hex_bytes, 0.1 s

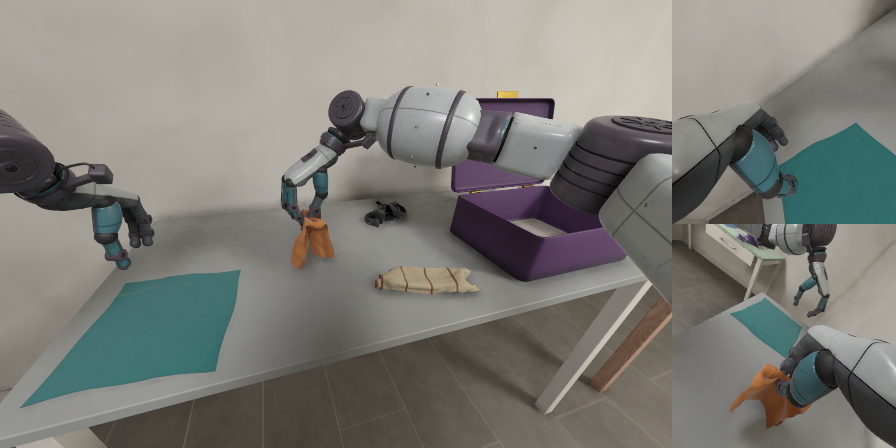R -71 261 536, -1 100 0, -94 -1 -33, 0, tips 23 51 151, 29 71 154, 7 69 153. L -414 275 414, -1 100 1, 22 1 -98, 56, tips 21 -20 153, 30 -96 155, 5 -96 155. Base. Head -16 28. Camera 1209, 0 47 88, 100 0 0

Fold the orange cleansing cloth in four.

800800800800800800FFF80080080080080080080080080080080080080080080087A800800800800800800800800800800800800800800
